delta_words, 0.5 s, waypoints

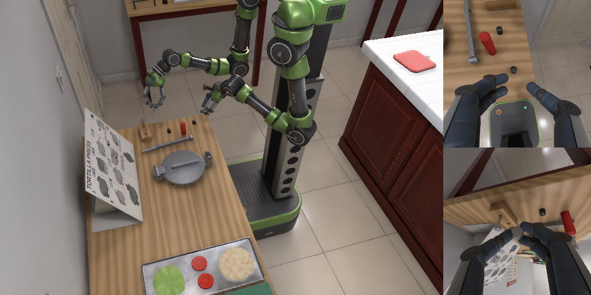R -299 1144 1308, -6 78 -62, 99 12 6, 7, tips 0 -14 144, 12 13 146, -12 8 146. L -64 1164 1311, -57 82 -4, -7 0 100, 29, tips 0 24 145, 12 -22 147, -12 -22 147. Base. Camera 2133, 1 74 67, 100 -2 0

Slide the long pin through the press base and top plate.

R right 0 close 7t500512495i500487495m500491496 L left 43 down 50 near 12 tipaway 0 open 1t500499500i500500500m500500500 B500500500
